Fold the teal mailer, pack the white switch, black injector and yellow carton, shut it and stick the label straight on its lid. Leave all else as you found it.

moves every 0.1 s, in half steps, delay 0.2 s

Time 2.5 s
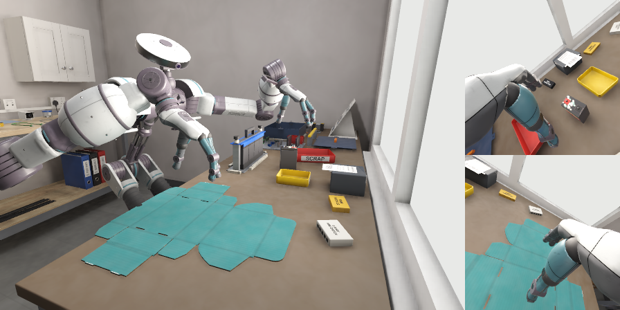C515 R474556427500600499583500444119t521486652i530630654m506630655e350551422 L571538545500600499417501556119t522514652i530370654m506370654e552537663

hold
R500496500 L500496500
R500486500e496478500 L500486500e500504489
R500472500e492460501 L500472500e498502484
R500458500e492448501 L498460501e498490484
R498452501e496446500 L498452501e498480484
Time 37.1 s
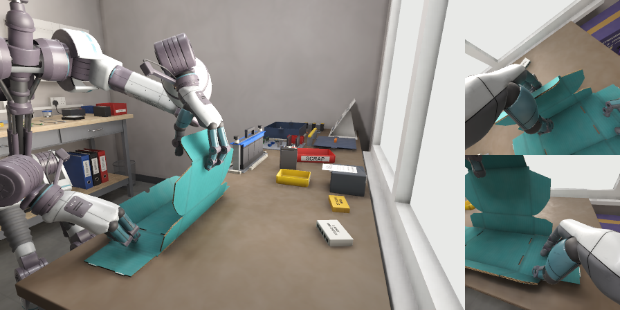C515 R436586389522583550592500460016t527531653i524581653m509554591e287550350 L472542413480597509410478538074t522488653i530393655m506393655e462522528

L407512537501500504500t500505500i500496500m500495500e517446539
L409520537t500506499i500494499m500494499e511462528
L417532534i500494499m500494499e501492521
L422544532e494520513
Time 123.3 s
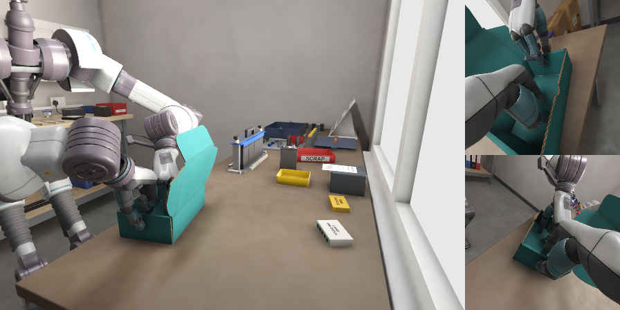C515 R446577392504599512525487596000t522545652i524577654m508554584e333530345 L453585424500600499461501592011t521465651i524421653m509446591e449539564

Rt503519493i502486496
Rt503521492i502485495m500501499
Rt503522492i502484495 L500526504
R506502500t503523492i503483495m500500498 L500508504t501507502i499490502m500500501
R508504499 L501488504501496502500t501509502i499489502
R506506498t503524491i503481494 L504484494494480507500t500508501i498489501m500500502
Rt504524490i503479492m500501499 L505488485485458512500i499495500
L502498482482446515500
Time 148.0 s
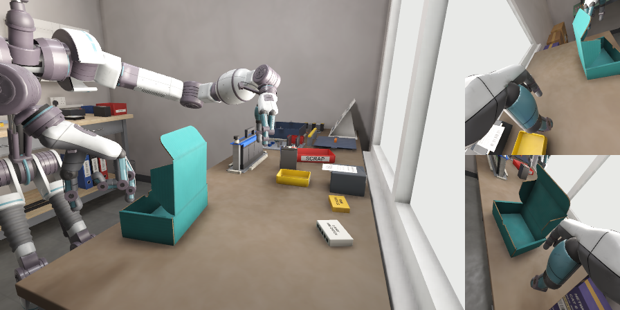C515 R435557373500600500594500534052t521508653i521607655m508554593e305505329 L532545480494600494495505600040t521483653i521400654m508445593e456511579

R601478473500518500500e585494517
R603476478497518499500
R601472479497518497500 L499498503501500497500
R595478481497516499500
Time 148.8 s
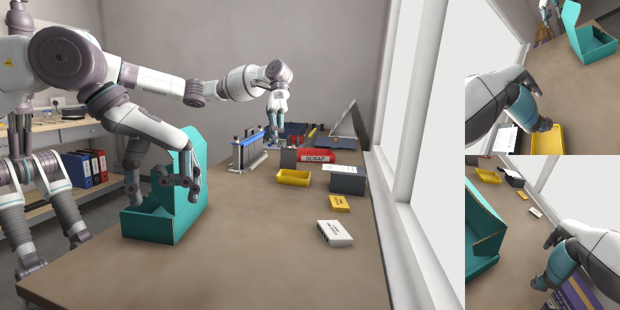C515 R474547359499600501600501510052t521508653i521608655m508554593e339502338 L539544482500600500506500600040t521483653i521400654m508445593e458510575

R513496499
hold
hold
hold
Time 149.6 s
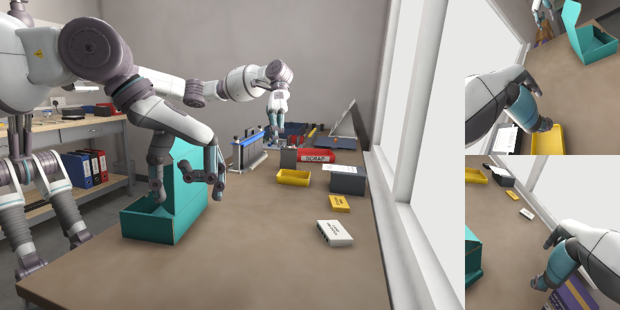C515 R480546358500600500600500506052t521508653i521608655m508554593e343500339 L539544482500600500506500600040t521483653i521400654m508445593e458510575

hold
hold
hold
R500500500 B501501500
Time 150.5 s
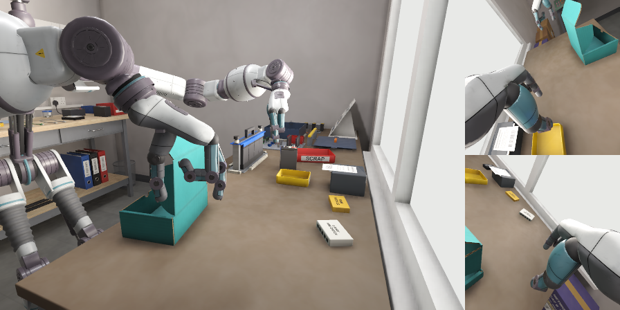C515 R481545359500600500600500506052t521508653i521608655m508554593e345500341 L541544483500600500506500600040t521483653i521400654m508445593e461510577

B512525498
B513528498
L501502502 B515531498
B516534497
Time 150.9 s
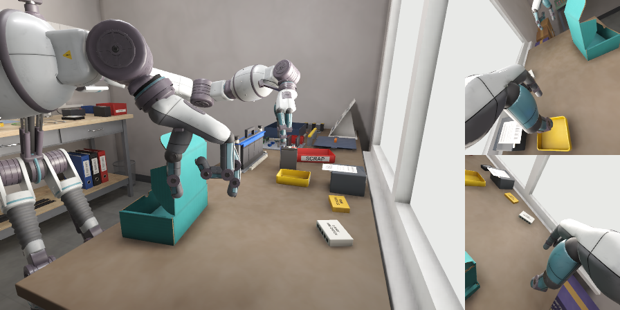C515 R490545363500600500600500505052t521508653i521608655m508554593e353500346 L550544487500600500506500600040t521483653i521400654m508445593e471510581

B517536497
B518538497
B519539497
B519540497
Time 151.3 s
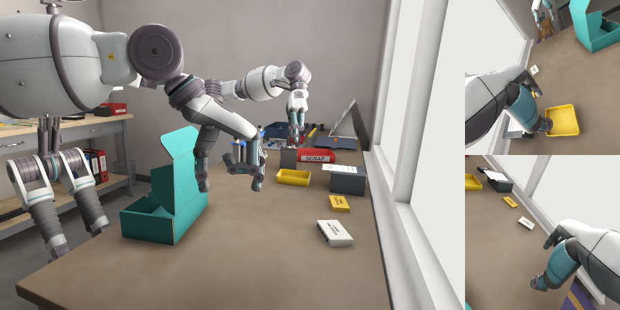C515 R500545369500600500600500504052t521508653i521608655m508554593e363500352 L561544492500600500507500600040t521483653i521400654m508445593e481510586

B519540497
B519541497
B519540497
B519540497
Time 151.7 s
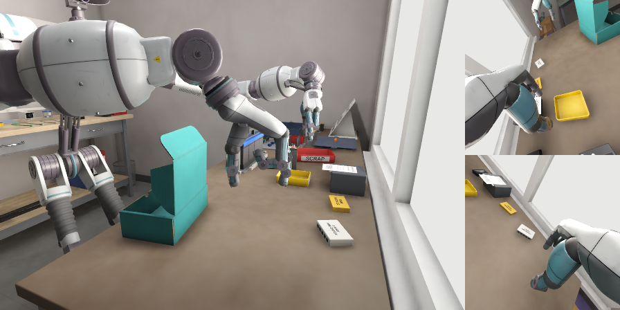C515 R517545377500600500600500504052t521508653i521608655m508554593e381500362 L579544500500600500508500600040t521483653i521400654m508445593e502510596

B518538497
B517537497
B516534497
B516532497
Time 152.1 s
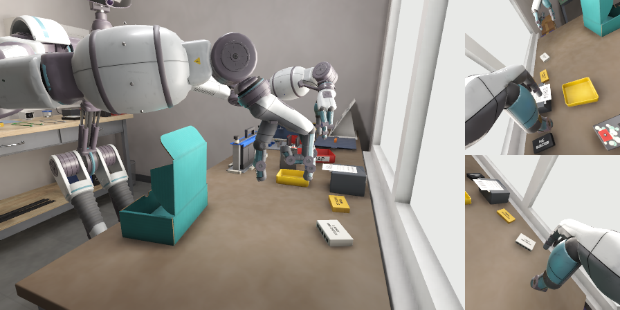C515 R529545384500600500600500503052t521508653i521608655m508554593e391500369 L592544506500600500509500600040t521483653i521400654m508445593e514510601

B514529498
B512526498
B510522498
B509518498
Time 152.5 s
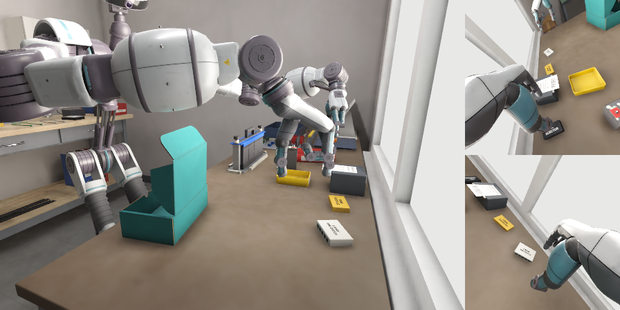C515 R543545390499600500600501502052t521508653i521608655m508554593e405500377 L607544512500600500510500600040t521483653i521400654m508445593e530510608

B507514499
B505510499
B503506500
hold
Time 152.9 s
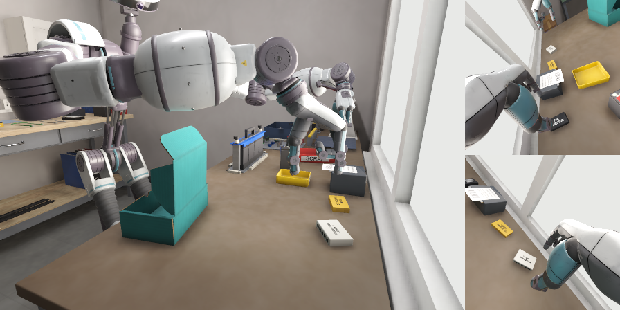C515 R548545393499600500600501502052t521508653i521608655m508554593e410500380 L613544515500600500510500599040t521483653i521400654m508445593e536510611

hold
hold
hold
hold
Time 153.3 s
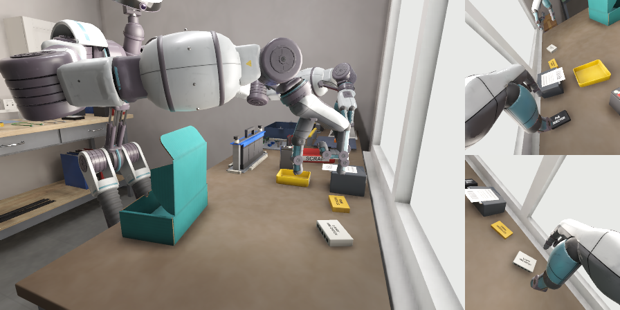C515 R550545393499600500600501502052t521508653i521608655m508554593e412500380 L614544515500600500510500599040t521483653i521400654m508445593e537510611

hold
R517538489 L519538493
R533576479 L535576485
R543602473 L545600479
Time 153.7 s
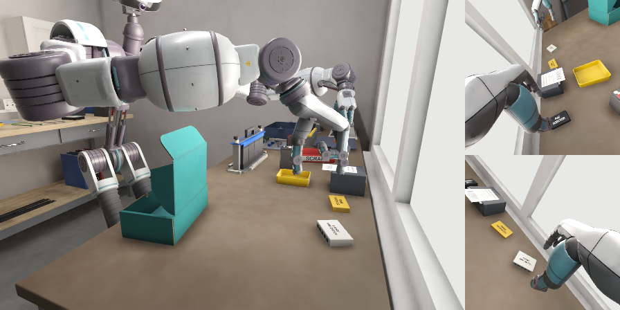C515 R550546393500600500600500502052t521508653i521608655m508554593e412501381 L614544515500600500510500599040t521483653i521400654m508445593e537510610

R545596472e537536529 L548592480500502500500
R536582478e533528526 L539580485
R528566483499502498500e528526524 L530564489
R515538490e516518515 L517536494
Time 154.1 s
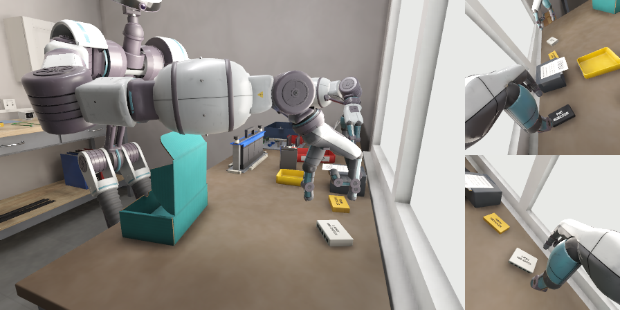C515 R558564388499600500600501502052t521508653i521608655m508554593e420509387 L623563511499600500511500599040t521483653i521400654m508445593e539517598

hold
R500502500 L500500500
hold
hold
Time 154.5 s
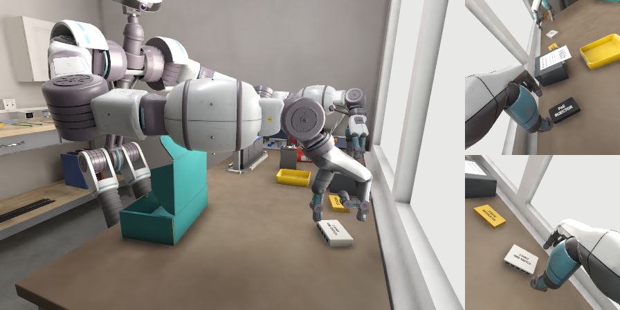C515 R561571386500600500600500501052t521508653i521608655m508554593e422511389 L626570510500600500511500599040t521483653i521400654m508445593e539518594

hold
R499498498
L499498498
hold
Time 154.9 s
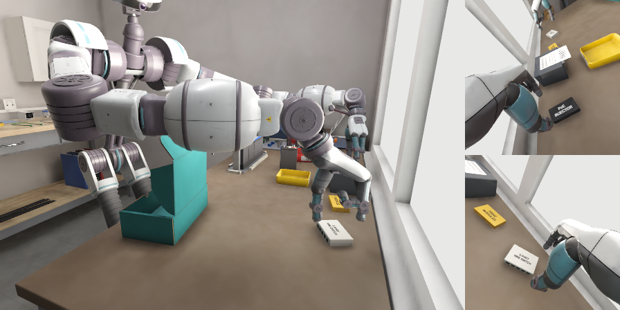C515 R561571386500600500600500501052t521508653i521608655m508554593e422511389 L626570510500600500511500599040t521483653i521400654m508445593e539518594

hold
hold
L500500500
Re502476493
Re502454489
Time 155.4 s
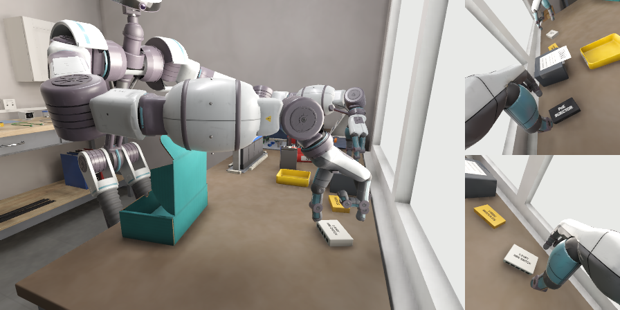C515 R561571386500600500600500501052t521508653i521608655m508554593e422511388 L626570510500600500511500599040t521483653i521400654m508445593e539518594

Re504442488
R500498500e507444489
Re507444491
Re509444495
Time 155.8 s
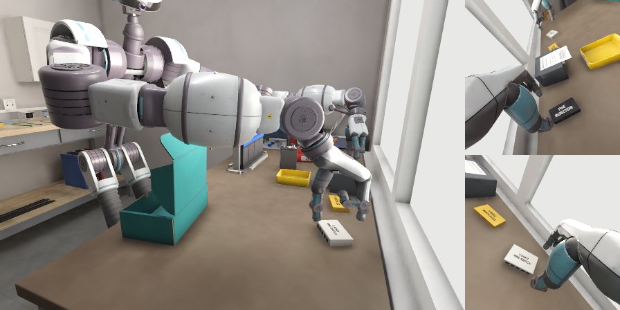C515 R561571386500600500600500501052t521508653i521608655m508554593e423501386 L626569510500600500511500599040t521483653i521400654m508445593e539518594

Re510442498
R500498500e513444499
Re513448501
Re515448505
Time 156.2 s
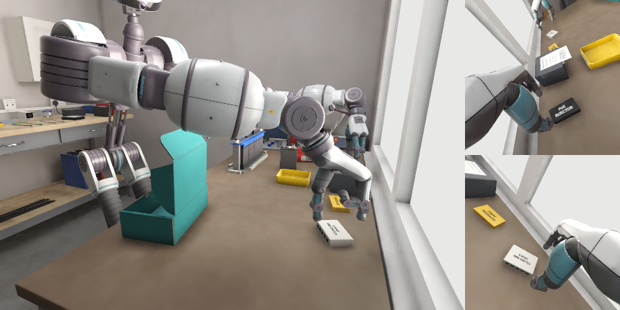C515 R561571386500600500600500501052t521508653i521608655m508554593e425489385 L626569510500600500511500599040t521483653i521400654m508445593e539518594

Re514446508
Re514454508
R499500498
R502498499
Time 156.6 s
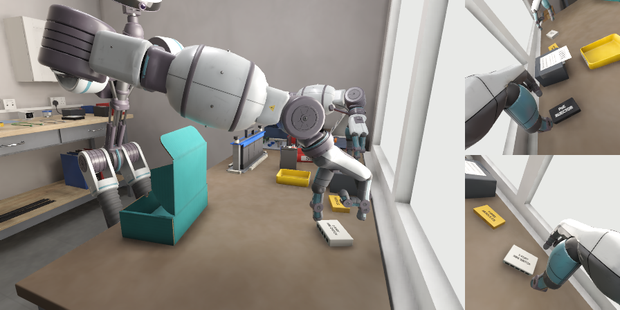C515 R561571386500600500600500501052t521508653i521608655m508554593e428479387 L626569510500600500511500599040t521483653i521400654m508445593e539518594

hold
hold
hold
R503522531 L473524512
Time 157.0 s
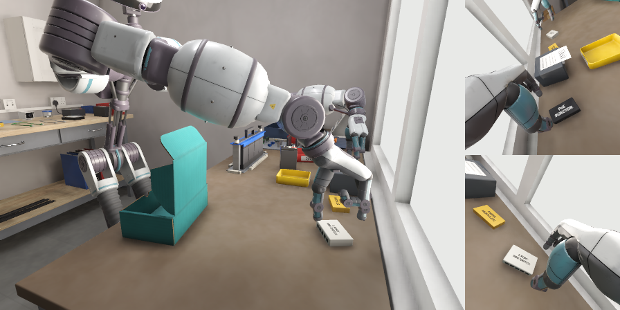C515 R561571386500600500600500501052t521508653i521608655m508554593e428478387 L626569510500600500511500599040t521483653i521400654m508445593e539518594

R506546560499498498500 L449546524500498500500
R504558562e523510517 L450558527e473526564
R503546537 L472548517e483516534
R502542512 L489544506e491512510
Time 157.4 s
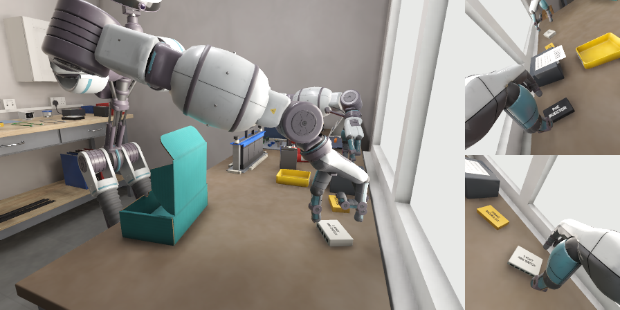C515 R562577393500600500600500502052t521508653i521608655m508554593e431480389 L620575513500600500510500599040t521483653i521400654m508445593e535522604

R498548501501500502500 L494544500
R500528496 L499526498
hold
hold
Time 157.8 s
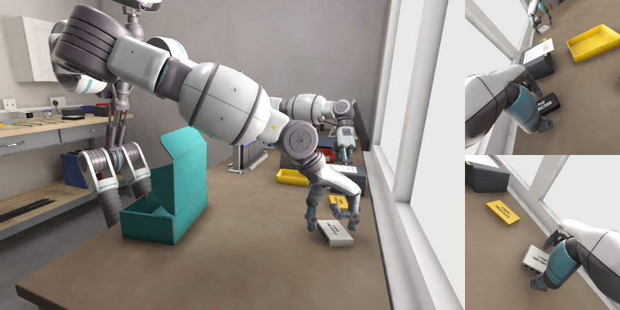C515 R562586396500600500600500502052t521508653i521608655m508554593e433484390 L618584514500600500510500600040t521483653i521400654m508445593e534524605

hold
Rt500504500i500497500 Lt500495500i500504500
Rt500505500i500496500 Lt500493500i500505500
Ri500496500 Li500505500
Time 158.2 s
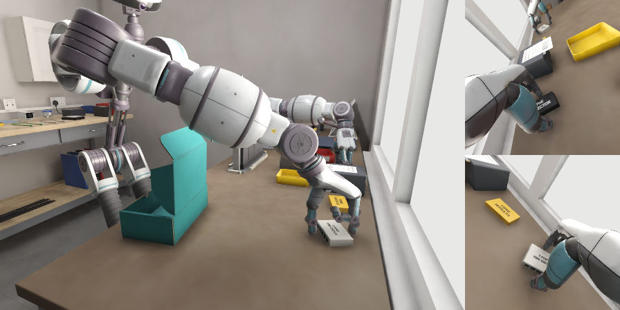C515 R562586396500600500600500502052t521508653i521608655m508554593e433484390 L617584514500600500510500600040t521483653i521400654m508445593e534524605

Rt500504500i500496500 Lt500496500i500505500
Rt500504500i500496500 Lt500497500i500505500
Ri500495500 Lt500497500i500505500
Rt500504500i500495500 Lt501497500i501505500
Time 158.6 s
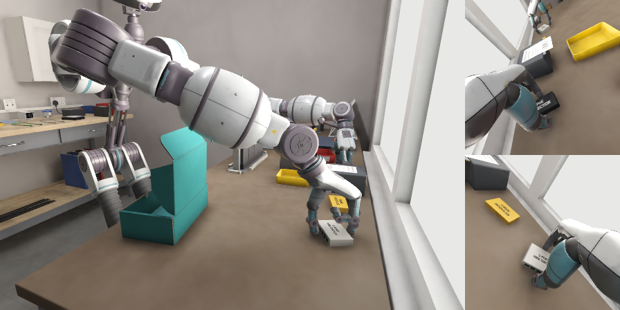C515 R562586396500600500600500502045t521513653i521603655m508554593e433484390 L618584514500600500510500600030t521477653i521406655m508445593e534524605

Rt500504500i500495500 Lt501496500i501505500
Rt500504500i500495500 Lt500496500i500505500
Rt500504500i500495500 Lt500496500i500505500
Rt500504500i500495500 Lt499500500i499500500
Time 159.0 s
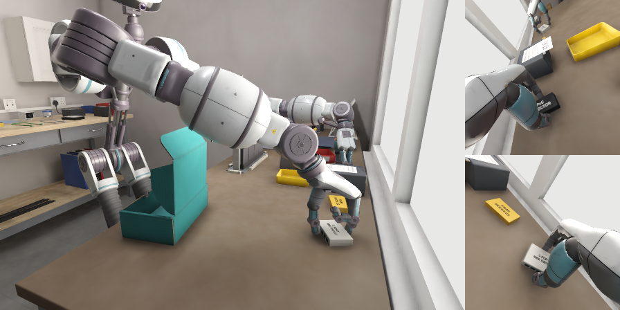C515 R562586396500600500600500502037t521518653i521597655m508554593e433484390 L618584514500600500510500600024t522473653i522411655m508446593e534524605

Rt500499500i500499500 Lt500498499i500503499
Rt501503499i501496499m500500499 Lt501494499i501506499m500500496
Rt501507499i501492499m500500496 Lt501493499i501507499
Lt501493499i501507499m500500496
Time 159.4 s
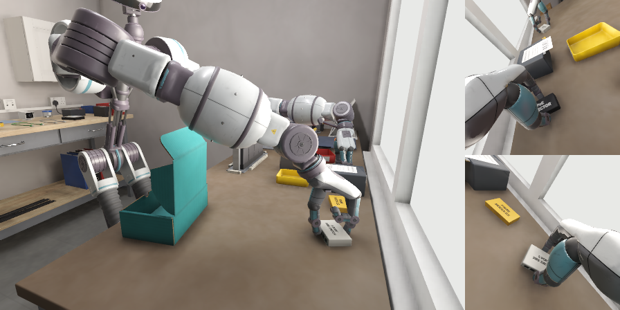C515 R562586396500600500600500502034t521520653i522594655m508554593e433484390 L618584514500600500510500600021t521471653i522414655m508445592e534524605

Rt500508499i500492499m500500496 Lt501492499i501507499m500500496
Rm500500496 Lm500500496
Rm501500496 Lm500500496
Ri501492499m501500496 Lt500493499m500500496
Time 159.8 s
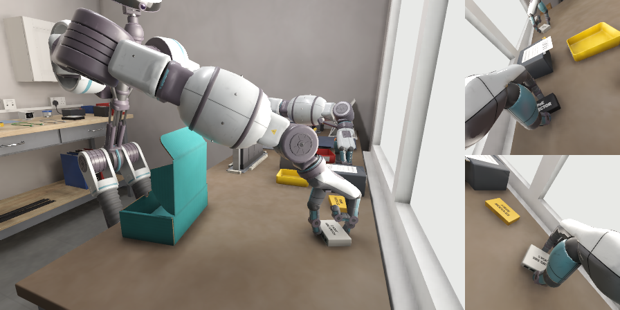C515 R562586396500600500600500502032t521521653i522593655m508554588e433484390 L618584514500600500510500600020t522470653i523414655m509445586e534524605

R499476503 L497478499500498500500
R495432508500502500500m500500496 L493438498501496502500m500500496
R486396520500504500500e480416486 L480404497499492503500
R470390535500508500500m500500496e476400488 L461396493498486505500
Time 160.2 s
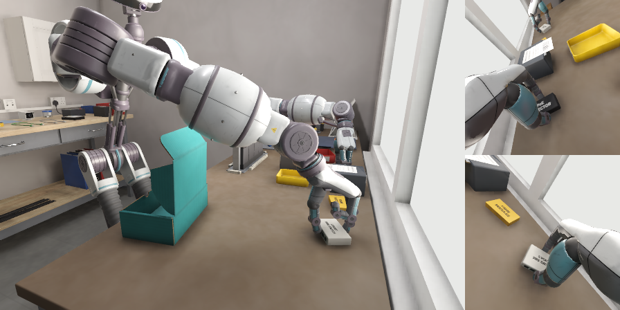C515 R562581397500600500600500501032t521521653i522593655m509554583e432480389 L617580514499600500509500600020t521470653i523414655m509445582e534523606

R460402552500510500500e470400490 L443410490499480509500m500499498
R457408557500512500500m500501498e467404493 L431424488498478511500
R454416560501510502500e468418495 L417442484498476511500
R452416561501510502500e467422498 L409454481498478511500
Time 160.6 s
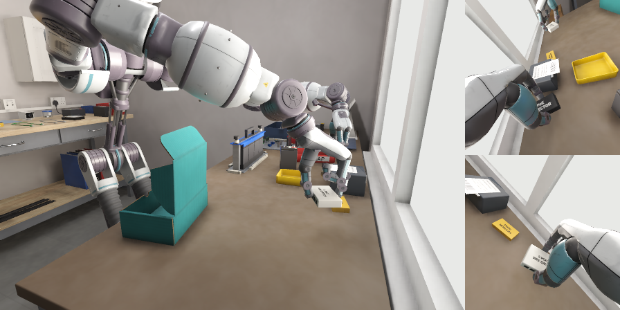C515 R556562404501600500600499496032t521521653i522593655m509554579e428464387 L608562512496600499498501600020t521470653i523414655m509445579e533518614

R449420564501510502500e467430498 L403466481497480510500
R448420567501510502500e468434501 L399470481495482510500e489492532
R449422569501510502500e469438503 L397476481497480510500e477480552
R449420569501510502500e471438507 L398478479495480510500e480474548
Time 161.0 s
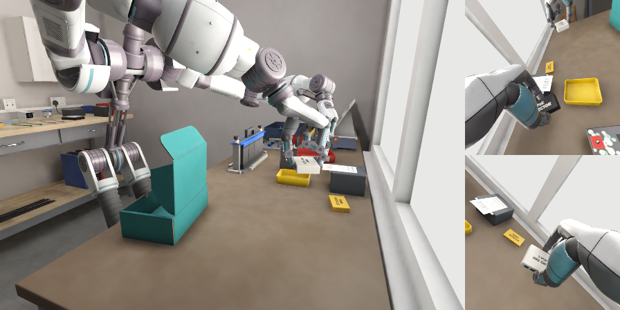C515 R545544419501600500599499487033t521521653i522593655m509555579e419445387 L587553508488599497481501598020t521470653i523414655m509444578e528514629

R449422569501510502500e471440509 L399478481497480510500
R449424569501510502500e475442512 L399480481498480511500
R449422569501510502500e476440516 L400478480497480510500
R449422569501512502500e480440520 L404482483497480510500
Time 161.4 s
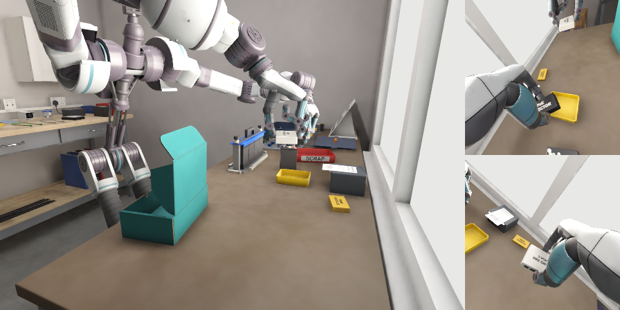C515 R536530431501600500598499481033t521521653i522593655m509555579e414436387 L568549505484598493469501595020t521470653i523414655m509444578e525510636

R449422569501512502500e481442522 L413482484497482510500
R449422569501510502500e479440525 L423482484497484510500
R451422568501510502500 L444488489498488507500
R452426565499510503500e485462516 L473496495
